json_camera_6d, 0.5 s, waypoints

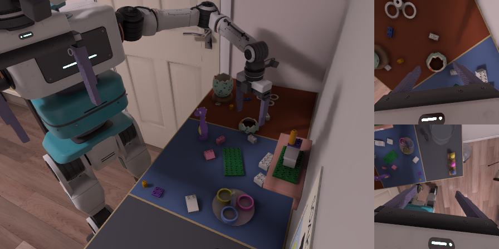R -231 -18 462, 8 77 63, -70 49 -52, 128. L 246 -38 983, 8 77 63, 56 49 -67, 107. Base. Camera 1472, -8 -77 -63
{"right": {"position": [-0.231, -0.018, 0.462], "rotation": [0.710, 0.403, -0.577, -0.700, 0.493, -0.517], "gripper": 0.128}, "left": {"position": [0.246, -0.038, 0.983], "rotation": [0.826, -0.406, 0.391, 0.558, 0.491, -0.669], "gripper": 0.107}, "base": [0.000, 0.000, 0.000]}

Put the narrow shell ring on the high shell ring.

{"right": {"position": [-0.231, -0.018, 0.463], "rotation": [0.710, 0.403, -0.577, -0.700, 0.492, -0.518], "gripper": 0.128}, "left": {"position": [0.249, -0.004, 1.010], "rotation": [0.826, -0.405, 0.391, 0.557, 0.492, -0.669], "gripper": 0.098}, "base": [0.000, 0.000, 0.000]}
